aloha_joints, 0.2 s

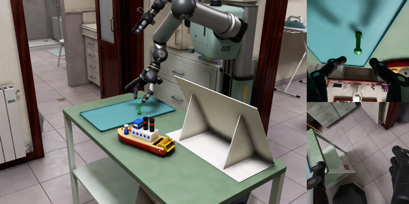R joints 84 126 -57 142 -63 10 -139, 372 -468 302, 68 4 -73, -15 -97 -20, 126, tips 0 -75 145, 23 74 147, 0 74 147, -23 74 147. L joints 115 22 -130 124 -69 -26 121, 526 183 92, 50 21 -84, -38 93 0, 45, tips 0 32 145, 23 -102 129, 0 -30 146, -23 -102 129. Torso joints 716. Base. Camera 900 1586 654, -28 -88 -37, -95 30 1
[2.000, 0.380, -2.266, 2.167, -1.206, -0.446, 2.105, 0.36, 0.000, 0.032, 0.145, 0.023, -0.102, 0.129, 0.000, -0.030, 0.146, -0.023, -0.102, 0.129, 1.472, 2.192, -1.000, 2.481, -1.091, 0.180, -2.429, 1.00, 0.000, -0.075, 0.145, 0.023, 0.074, 0.147, 0.000, 0.074, 0.147, -0.023, 0.074, 0.147, 0.716, 0.000, 0.000, 0.000]

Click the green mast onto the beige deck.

[2.001, 0.377, -2.265, 2.166, -1.209, -0.443, 2.108, 0.36, 0.000, 0.032, 0.145, 0.023, -0.103, 0.129, 0.000, -0.030, 0.146, -0.023, -0.102, 0.129, 1.472, 2.193, -1.002, 2.480, -1.090, 0.180, -2.431, 1.00, 0.000, -0.075, 0.145, 0.023, 0.074, 0.147, 0.000, 0.074, 0.147, -0.023, 0.074, 0.147, 0.716, 0.000, 0.000, 0.000]
